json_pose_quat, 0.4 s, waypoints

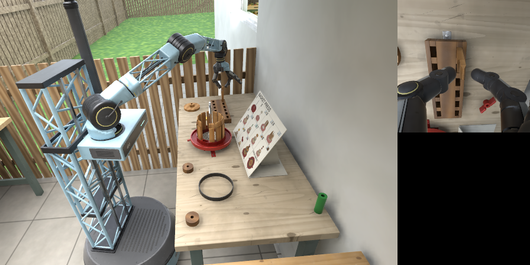R 572 767 158, 8 1 -100, 98 18 8, 24, tips 0 -25 176, 30 125 157, 0 22 178, -30 125 157. Base. Camera 641 -891 829, -14 83 -54, 99 12 -6
{"arm": {"position": [0.572, 0.767, 0.158], "rotation": [0.026, 0.638, 0.769, 0.031], "gripper": 0.024, "thumb": [0.000, -0.025, 0.176], "index": [0.030, 0.125, 0.157], "middle": [0.000, 0.022, 0.178], "ring": [-0.030, 0.125, 0.157]}, "base": [0.000, 0.000, 0.000]}

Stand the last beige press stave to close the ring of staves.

{"arm": {"position": [0.573, 0.768, 0.146], "rotation": [0.026, 0.642, 0.766, 0.031], "gripper": 0.012, "thumb": [0.000, -0.019, 0.176], "index": [0.030, 0.124, 0.157], "middle": [0.000, 0.016, 0.178]}}
